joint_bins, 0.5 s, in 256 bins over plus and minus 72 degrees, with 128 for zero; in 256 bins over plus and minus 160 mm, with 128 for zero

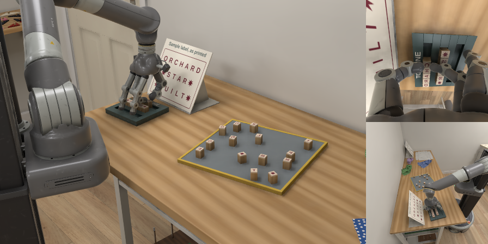R joints -96 49 -61 101 27 77 147, 380 426 39, -7 -3 -100, -88 -46 8, 11, tips 0 -19 157, 30 95 176, 0 16 161, -30 95 176. Torso joints 679. Base. Camera 45 -1201 748, 24 87 -44, 95 -30 -5

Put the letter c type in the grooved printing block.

128 128 128 128 128 128 128 35 128 122 129 128 136 123 128 136 130 128 136 124 128 128 128 128
